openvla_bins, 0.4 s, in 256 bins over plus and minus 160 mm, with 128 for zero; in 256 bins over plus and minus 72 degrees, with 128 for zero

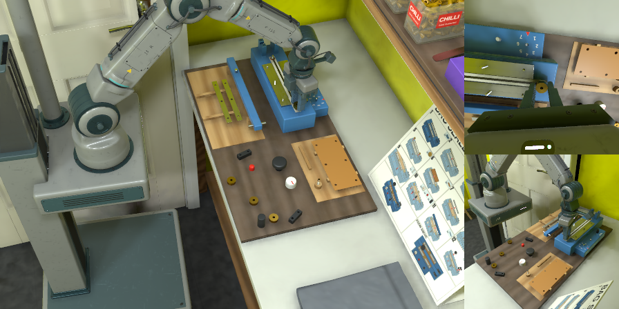R 190 -149 1809, 0 65 76, 46 67 -58, 24. Camera 1383, 0 -65 -76

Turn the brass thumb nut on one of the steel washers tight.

128 128 128 128 122 121 86
